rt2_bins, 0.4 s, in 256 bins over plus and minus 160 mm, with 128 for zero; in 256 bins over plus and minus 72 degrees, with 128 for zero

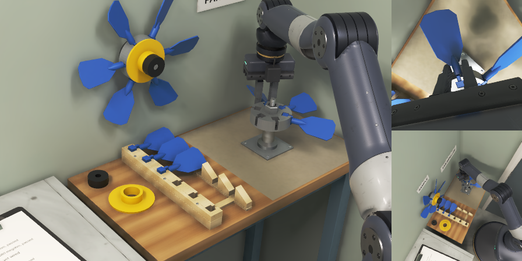R 571 -370 87, 1 0 -100, -65 -76 -1, 21. Base. Camera -160 814 831, 53 -67 -52, -76 -64 5

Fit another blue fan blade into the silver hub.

0 127 128 134 128 128 128 186 128 128 128
